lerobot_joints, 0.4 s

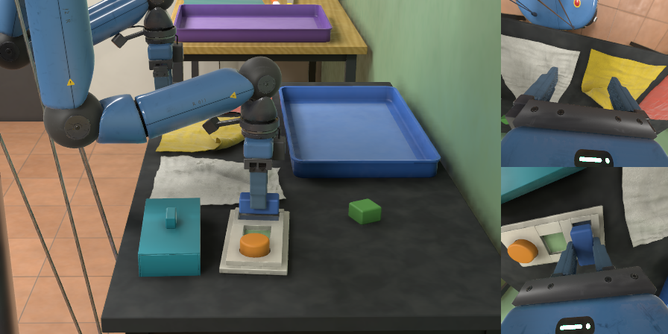R joints -6 -4 108 0 -104 21, 405 -181 59, 0 0 -100, 25 97 0, 33. L joints -4 -24 140 0 -113 -5, 277 202 139, 4 0 -100, 16 99 0, 94. Torso joints 741. Base. Camera 118 -1513 673, 19 91 -38, 98 -20 1
{"right_j1.pos": -6.0, "right_j2.pos": -4.3, "right_j3.pos": 108.5, "right_j4.pos": 0.1, "right_j5.pos": -104.0, "right_j6.pos": 20.7, "right_grip.pos": 35, "left_j1.pos": -4.0, "left_j2.pos": -24.2, "left_j3.pos": 139.8, "left_j4.pos": 0.0, "left_j5.pos": -113.3, "left_j6.pos": -5.4, "left_grip.pos": 100, "t1.pos": 740.7, "forward.pos": 0.0, "left.pos": 0.0, "turn_left.pos": 0.0}

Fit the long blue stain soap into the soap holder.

{"right_j1.pos": -6.2, "right_j2.pos": -4.3, "right_j3.pos": 106.9, "right_j4.pos": 0.2, "right_j5.pos": -102.8, "right_j6.pos": 20.6, "right_grip.pos": 24, "left_j1.pos": -4.0, "left_j2.pos": -24.2, "left_j3.pos": 139.8, "left_j4.pos": 0.0, "left_j5.pos": -113.3, "left_j6.pos": -5.4, "left_grip.pos": 100, "t1.pos": 740.7, "forward.pos": 0.1, "left.pos": 0.0, "turn_left.pos": 0.0}
